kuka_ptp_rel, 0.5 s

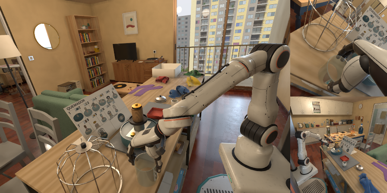R joints -31 4 112 -54 53 58, 581 209 902, 0 -1 -100, 95 -30 0, 94, tips 21 5 177, 34 121 178, 9 121 178, -14 61 80, -31 59 72. Torso joints 367. Camera 455 656 1426, 20 -89 -40, -98 -18 -8

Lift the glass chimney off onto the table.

PTP_REL {A1 -0.23, A2 -0.14, A3 0.02, A4 -0.06, A5 0.27, A6 0.04}
GRIP(101.4)
SET_thumb({thumb_x -1.9, thumb_y -19.2, thumb_z -1.0})
SET_index({index_x 2.0, index_y 10.9, index_z 0.0})
SET_middle({middle_x 0.1, middle_y 11.0, middle_z 1.3})
SET_ring({ring_x 1.1, ring_y -1.1, ring_z 0.2})
